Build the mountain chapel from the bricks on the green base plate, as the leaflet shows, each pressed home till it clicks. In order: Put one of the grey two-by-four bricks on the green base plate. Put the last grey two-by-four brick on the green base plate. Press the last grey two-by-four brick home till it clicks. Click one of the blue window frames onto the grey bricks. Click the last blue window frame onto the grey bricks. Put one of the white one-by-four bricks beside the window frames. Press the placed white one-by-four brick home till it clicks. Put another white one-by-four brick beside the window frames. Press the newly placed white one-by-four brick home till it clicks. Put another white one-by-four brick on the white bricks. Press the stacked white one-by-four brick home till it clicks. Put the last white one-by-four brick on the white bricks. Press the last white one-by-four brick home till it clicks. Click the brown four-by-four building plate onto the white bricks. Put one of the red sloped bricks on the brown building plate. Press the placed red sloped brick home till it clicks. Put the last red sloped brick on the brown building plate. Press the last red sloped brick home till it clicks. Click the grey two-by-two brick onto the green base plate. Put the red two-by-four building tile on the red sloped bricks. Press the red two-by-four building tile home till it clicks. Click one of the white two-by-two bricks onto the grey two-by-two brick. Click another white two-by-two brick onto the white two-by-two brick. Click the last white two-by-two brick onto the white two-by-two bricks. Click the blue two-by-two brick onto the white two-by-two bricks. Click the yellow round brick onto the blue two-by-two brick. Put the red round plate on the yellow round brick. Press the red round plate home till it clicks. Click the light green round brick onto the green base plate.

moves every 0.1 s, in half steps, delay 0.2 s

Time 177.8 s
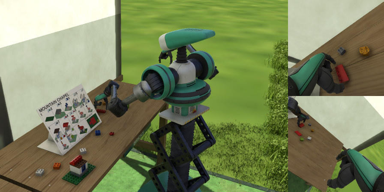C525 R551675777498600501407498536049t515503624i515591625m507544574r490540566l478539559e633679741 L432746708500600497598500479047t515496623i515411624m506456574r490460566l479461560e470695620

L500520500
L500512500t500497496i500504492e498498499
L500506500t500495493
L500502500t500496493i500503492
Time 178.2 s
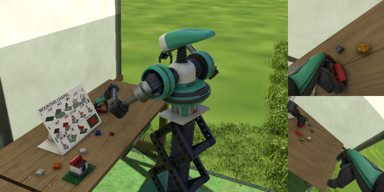C525 R551675777498600501407498536049t515503624i515591625m507544574r490540566l478539559e633679741 L432750708500600499598500479047t515496623i515411624m506456574r490460566l479461560e471697618

Lt500495491i500504493
Lt501496501i501504501
Lt500493503i501508503m500500497r500500497l500500498
Lt501489504i502511503
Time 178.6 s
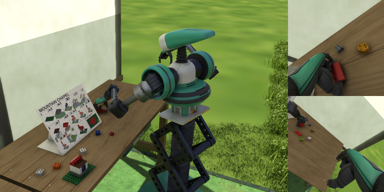C525 R551675777498600501407498536049t515503624i515591625m507544574r490540566l478539559e633679741 L432751708500600499598500479040t515491614i515416613m506456574r490460566l479461560e471697619

Lt500489500i501512499m500500497r500500497l501500497
Lt501488498i501511497m500500497r500500497
L500488500m500500497l501499497
L500470500m500500497r500500497
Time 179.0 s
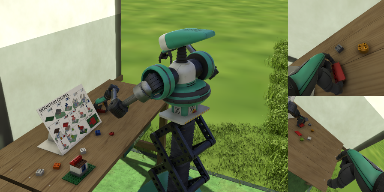C525 R551675777498600501407498536049t515503624i515591625m507544574r490540566l478539559e633679741 L432751708500600499598500479039t515491618i515417617m506456571r490460563l479461557e471697619

L500448500m500500497r500500497l500500498
L499428497m500500497l500500498
L498416499501500498500t500489499m500500497r500499497l500500498
L500412500
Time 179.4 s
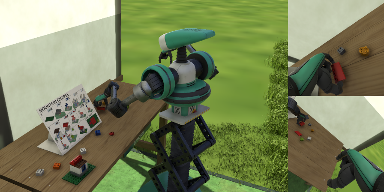C525 R551675777498600501407498536049t515503624i515591625m507544574r490540566l478539559e633679741 L432746708500600499598500479039t515490617i515417616m506456567r490460560l479460554e470696618

L502422501m500499498l500499498e482476505
L500438500e484478506
L500462500m500499498r500499499
L500482500
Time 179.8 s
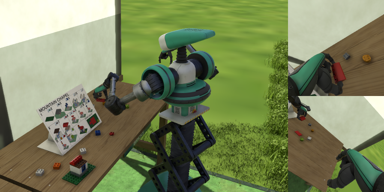C525 R551675777498600501407498536049t515503624i515591625m507544574r490540566l478539559e633679741 L432728708500600500598500479039t515491617i515417616m506456564r490459557l479459552e467692618

hold
L500500500r499498499l500499500
hold
Le510510503
Le524528509
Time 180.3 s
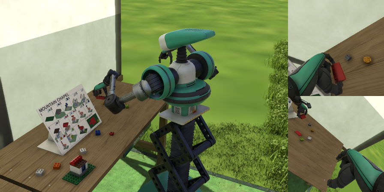C525 R551675777498600501407498536049t515503624i515591625m507544574r490540566l478539559e633679741 L432724708501600499598499479040t515491617i515417616m506455562r490458556l478459551e465690619

Le539540516
L500500500e546546520
Le549542523
Le551540524
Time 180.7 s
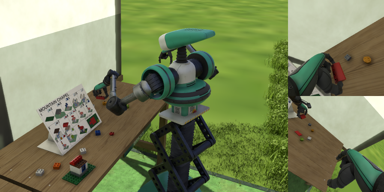C525 R551675777498600501407498536049t515503624i515591625m507544574r490540566l478539559e633679741 L432724708501600499598499479040t515491617i515417616m506455562r490457556l478458551e470695621

L499500497e538526518
hold
hold
L500500500499500502500
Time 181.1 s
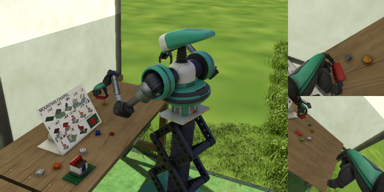C525 R551675777498600501407498536049t515503624i515591625m507544574r490540566l478539559e633679741 L432724708501600499598499479040t515491617i515417616m506455562r490457556l478458551e479702625

hold
L501496498
L503476488500506500500
L507452472500516500500
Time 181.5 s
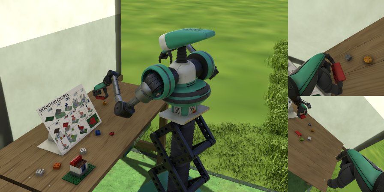C525 R551675777498600501407498536049t515503624i515591625m507544574r490540566l478539559e633679741 L432724708500600499598499479040t515491617i515417616m506455562r490457556l478458551e479702625

L515444436500532500500
L523452400500548500500
L527468378500562500500
L529480370497572501500
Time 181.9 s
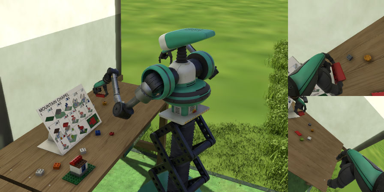C525 R551675777498600501407498536049t515503624i515591625m507544574r490540566l478539559e633679741 L433717702500600499595500468040t515491617i515417616m506455562r490457556l478458551e477703619

L530490372497576501500
L529496379499576502500
L528498382500576500500
L526498381500576500500e547468383
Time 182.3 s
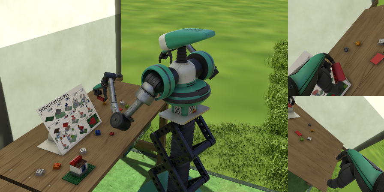C525 R551675777498600501407498536049t515503624i515591625m507544574r490540566l478539559e633679741 L439712677499600499570500428040t515491617i515417616m506455562r490457556l478458551e478703588

L521498382500576500500e556480411
L519500378500576500500e555488436
L513500371500574500500e550490451
L509500365500574500500
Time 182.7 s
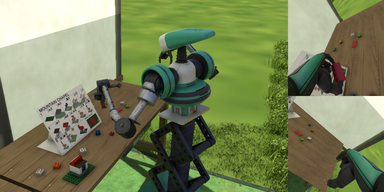C525 R551675777498600501407498536049t515503624i515591625m507544574r490540566l478539559e633680741 L444712653498600500524501403040t515491617i515417616m506455562r490457556l478458551e487697564

L504500362500570500500
L500500360500562500500e521466457
L495502358501542498500e526446441
L489500357499520497500e533434436
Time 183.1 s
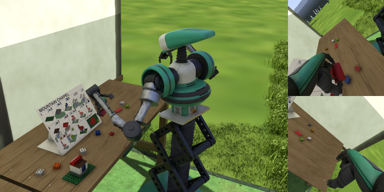C525 R551675777498600501407498536049t515503624i515591625m507544574r490540566l478539559e633679741 L446711630497600502478502402040t515491617i515417616m506455562r490457556l478458551e496695555

L483500359498506499500e533434445
L478500361e527452462
L474502361498500499500e517452468
L469504361e504458478
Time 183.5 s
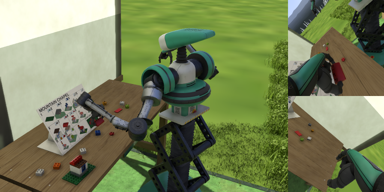C525 R551675777498600501407498536049t515503624i515591625m507544574r490540566l478539559e633679741 L444711601498600504455503411040t515491617i515417616m506455562r490457556l478458551e503684543

L467506360
L466512362
L468526363
L469540370
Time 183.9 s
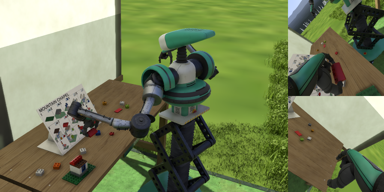C525 R551675777498600501407498536049t515503624i515591625m507544574r490540566l478539559e633679741 L438712570498600504454503411040t515491617i515417616m506455562r490457556l478458551e504677539

L475558390
L482572418e461482508
L490572451
L497560479
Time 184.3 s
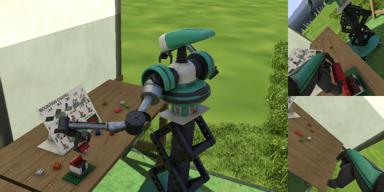C525 R551675777498600501407498536049t515503624i515591625m507544574r490540566l478539559e633679741 L432719545499600505454504411040t515491617i515417616m506455562r490457556l478458551e497673540

L501534494
L501512498
Lt502488499
hold
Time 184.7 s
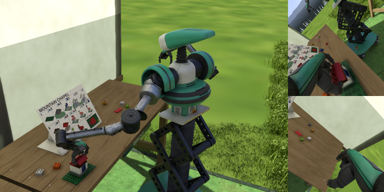C525 R551675777498600501407498536049t515503624i515591625m507544574r490540566l478539559e633679741 L431731539499600504454503411040t515491617i515417616m506455562r490457556l478458551e494673541

hold
L496502503497498501500
L494504504
L494506504499498502500
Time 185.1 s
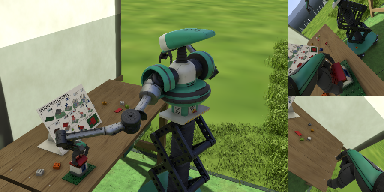C525 R551675777498600501407498536049t515503624i515591625m507544574r490540566l478539559e633679741 L431731539498600504454503411040t516491617i515417616m506455562r490457556l478458551e494673541

L497506501
L500508500
L500508500
L500506500
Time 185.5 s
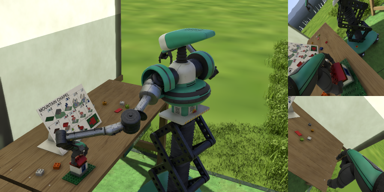C525 R551675777498600501407498536049t515503624i515591625m507544574r490540566l478539559e633679741 L430732539498600503456501410040t516491617i515417616m506455562r490457556l478458551e493673542

Lt500491499i501509498
Lt500496500i500503500
Lt500500501i500500501
L500500500t500501502i500499503
L500496500t500501504i500498504
L500484500t500502505i500498505
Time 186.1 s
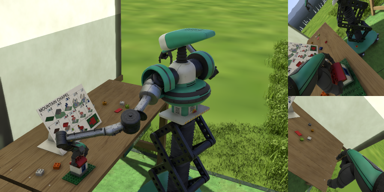C525 R551675777498600501407498536049t515503624i515591625m507544574r490540566l478539559e633679741 L430733539497600503456501410040t516491617i515417616m506455562r490457556l478458551e493673542

L500472500t500503506i500497506
L501468503496500498500t498503504i500497505m500501503r500502502l500501502
L500468500490500497500t502502502i500498503m500502507r500501504
L491474487483500494500t502501500i500499501m500501509r501503504l501502505
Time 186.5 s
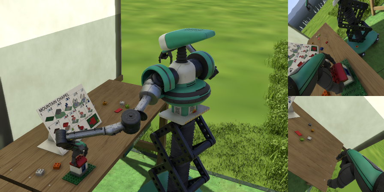C525 R551675777498600501407498536049t515503624i515591625m507544574r490540566l478539559e633679741 L430731539497600503456501410045t516494622i515413621m506455562r490457556l478458551e494673541

L483480472477500491500t500500499m500501507r500501506l500501504
L476488462473500492500m500500505r500500504l500500503
L478494458471500491500r500500504l500500502
L485502471481500493500t499501500m500499502
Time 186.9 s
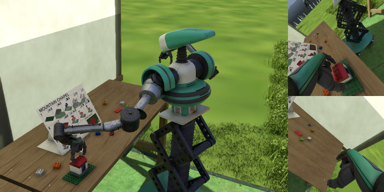C525 R551675777498600501407498536049t515503624i515591625m507544574r490540566l478539559e633679741 L428725536501600492456493411048t517496625i515410625m506457571r490460561l478460556e491669541

L494508486i500499500r500500502l501500501
L498516495497500501500l501500501
L500520496r500500501
L500524496l500501501
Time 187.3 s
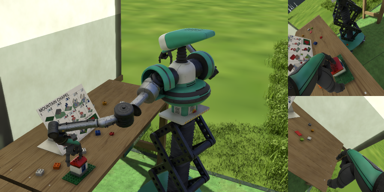C525 R551675777498600501407498536049t515503624i515591625m507544574r490540566l478539559e633679741 L425725530506598479455484412049t515497624i515410625m506456574r490460565l478460558e485665543

L498530490i500499500
L497534488
L498540486i500497500l500500501e503500499
L498540486
